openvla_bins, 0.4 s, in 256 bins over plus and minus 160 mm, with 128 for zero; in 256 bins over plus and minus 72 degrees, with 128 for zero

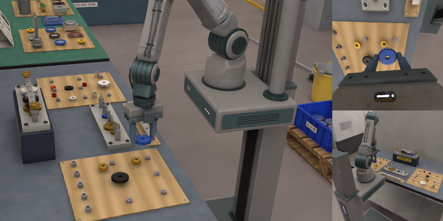R -74 86 1499, -5 89 46, 90 -16 41, 54. Base. Camera 870, 5 -89 -46

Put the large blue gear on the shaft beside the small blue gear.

96 96 187 128 128 128 103 128 128 128
